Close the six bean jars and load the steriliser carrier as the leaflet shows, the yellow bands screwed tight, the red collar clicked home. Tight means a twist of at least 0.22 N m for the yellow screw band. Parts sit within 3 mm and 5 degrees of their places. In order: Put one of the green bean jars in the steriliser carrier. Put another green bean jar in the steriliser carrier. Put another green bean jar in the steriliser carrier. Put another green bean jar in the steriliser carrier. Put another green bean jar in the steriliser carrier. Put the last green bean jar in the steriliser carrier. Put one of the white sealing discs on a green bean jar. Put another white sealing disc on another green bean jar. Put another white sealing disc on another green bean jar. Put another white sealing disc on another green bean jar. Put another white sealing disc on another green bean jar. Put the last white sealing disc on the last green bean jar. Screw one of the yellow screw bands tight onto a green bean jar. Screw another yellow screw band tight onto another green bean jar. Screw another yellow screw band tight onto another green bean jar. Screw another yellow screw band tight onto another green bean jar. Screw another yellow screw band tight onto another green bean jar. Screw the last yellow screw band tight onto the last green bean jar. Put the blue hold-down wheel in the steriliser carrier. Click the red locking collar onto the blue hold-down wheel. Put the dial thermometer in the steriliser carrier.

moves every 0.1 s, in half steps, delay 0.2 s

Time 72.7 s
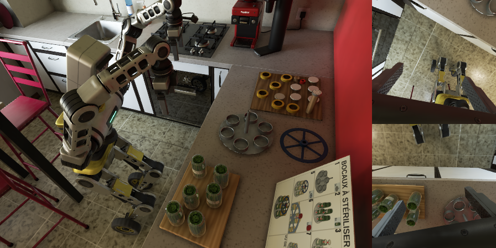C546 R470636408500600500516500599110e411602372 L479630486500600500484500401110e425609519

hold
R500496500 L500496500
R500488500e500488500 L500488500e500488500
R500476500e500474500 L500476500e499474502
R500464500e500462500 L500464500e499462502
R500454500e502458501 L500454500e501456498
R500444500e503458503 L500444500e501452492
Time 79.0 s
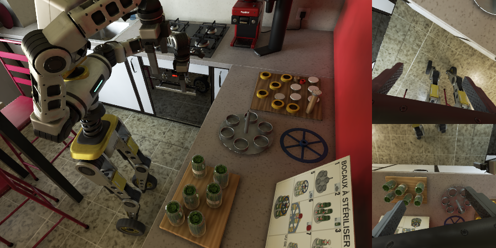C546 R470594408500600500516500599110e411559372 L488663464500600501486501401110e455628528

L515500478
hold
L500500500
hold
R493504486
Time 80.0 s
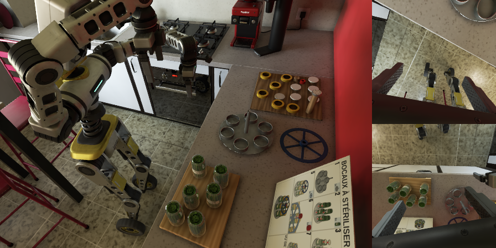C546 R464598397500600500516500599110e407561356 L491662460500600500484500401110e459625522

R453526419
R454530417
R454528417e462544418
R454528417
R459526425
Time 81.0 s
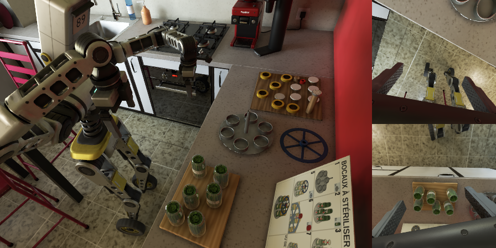C546 R444610361500600500516500599110e390578320 L491662460500600500484500401110e459625522

hold
B500500497
B500500487
B500500472
B500500457
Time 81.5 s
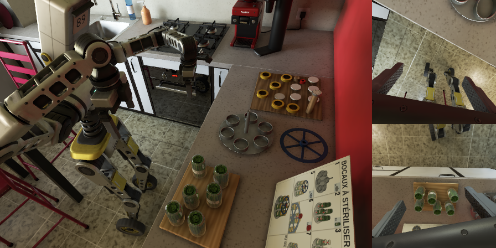C546 R443610360500600500517500599110e388578320 L491662458500600500483500401110e460625521

R499500497 L499500497 B500500445
L499500497 B500500436
R498500499 B500500429
L501500498 B500500426
R498500499 B500500426
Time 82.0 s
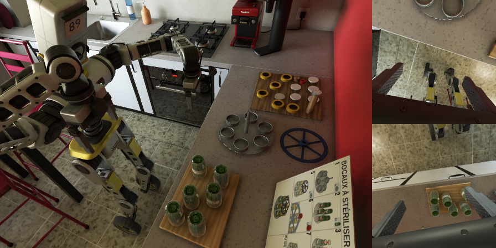C546 R424610345500600500540500592110e364578319 L493662429500600500460500408110e476625501

B500500429
B500500436
B500500445
B500500457
L501500503 B500500470
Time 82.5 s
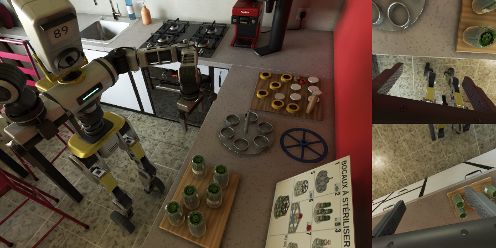C546 R403610336500600500559500581110e336579324 L490662403500600500441500419110e490625473

R502500501 B500500485
R504500501 L501500503 B505500496
B518500501
B534500501
B547500500
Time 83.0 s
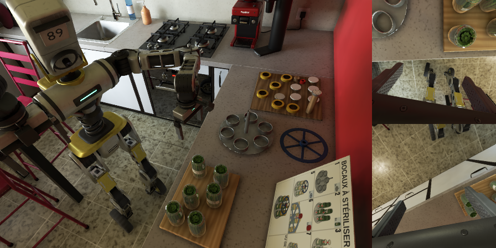C546 R400609333501600500563500577110e333578325 L490662396501600500437500423110e494625465

B555500500
B557500500
B554500499
B545500499
B532500500
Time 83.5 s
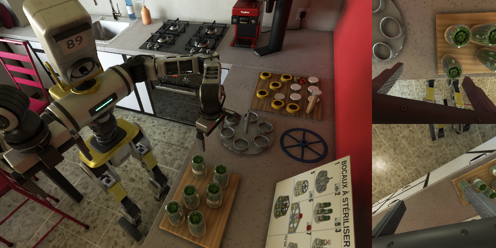C546 R424610313500600500563500577110e354578307 L514663376500600500437500423110e515625447

B515500500
B503500493
B498500479
B499500467
B500500467
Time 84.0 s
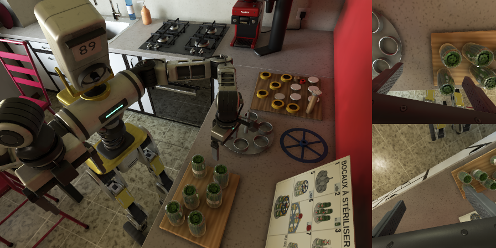C546 R426610310500600500565500576110e358578303 L517662369500600500435500424110e523625439

R501500498 B500500481
hold
hold
R502500501
hold
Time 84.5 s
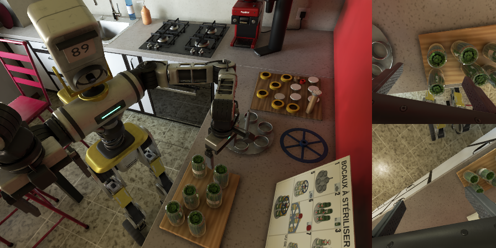C546 R420610308500600500570500572110e351578306 L514662362500600500430500428110e524625431

hold
hold
L477506482500486500466
L453512462500470500500
L435516448500460500500
L427518440500454500500
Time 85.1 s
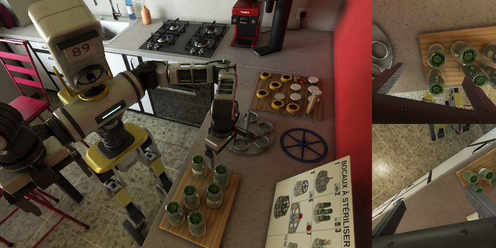C546 R420610308500600500570500572110e352578306 L511663360500600500435500424089e524625427

L421520438500452500500
L422520436500452500500
L422520436500450500500e468500425
L421520438498450499500
L421518438498450499500
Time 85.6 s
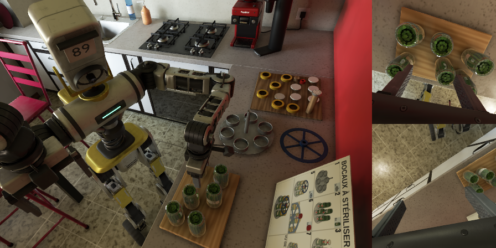C546 R420610308500600500570500572110e352578306 L492668344500600501472501404076e517627407

L423518439499452502500
L435516448499460502500
L450514458498468499500
L472508478498482499500
L490502494
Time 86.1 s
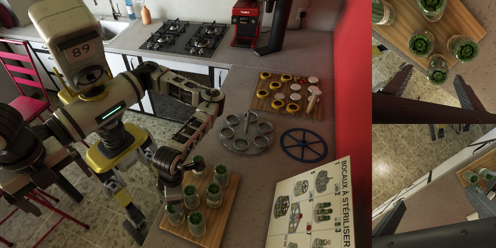C546 R420610308500600500570500572110e352579306 L473673328500600501514501401076e506629390

hold
hold
L500524500
L500548500
L500564500
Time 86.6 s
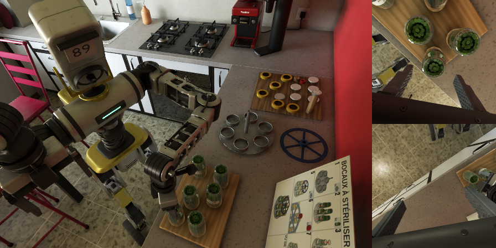C546 R420610308500600500570500572110e352579306 L470674327500600500519500402076e505630389

L499562497
L498550499
L500534500
hold
L502506501
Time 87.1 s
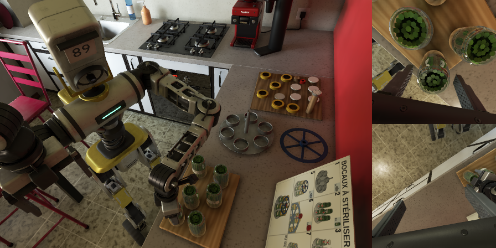C546 R420610308500600500570500572110e352579306 L470689327500600500518500402076e504637390

L500500500
L500500500500500500467
hold
hold
hold
